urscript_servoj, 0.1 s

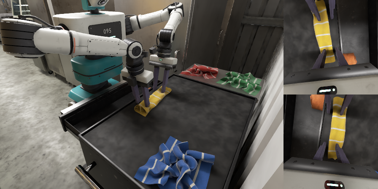R joints 106 34 -109 110 -78 65 -19, 423 -73 978, 3 21 -98, 100 1 3, 41. L joints 109 34 -112 112 -77 62 -17, 419 72 978, 5 -21 -98, -100 -1 -4, 40. Torso joints 402. Base. Camera 780 -538 1382, -52 67 -53, 79 61 0
servoj([1.8547, 0.5984, -1.8957, 1.9193, -1.3626, 1.1307, -0.3349]) # right
rq_move(174) # right
servoj([1.9108, 0.5858, -1.9569, 1.9472, -1.3520, 1.0819, -0.2898]) # left
rq_move(176) # left
set_torso([0.402])
set_base([0.000, 0.000, 0.0000])

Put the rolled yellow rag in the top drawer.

servoj([1.8493, 0.5940, -1.8940, 1.9011, -1.3591, 1.1334, -0.3488]) # right
rq_move(197) # right
servoj([1.9006, 0.5819, -1.9547, 1.9220, -1.3415, 1.0881, -0.3122]) # left
rq_move(203) # left
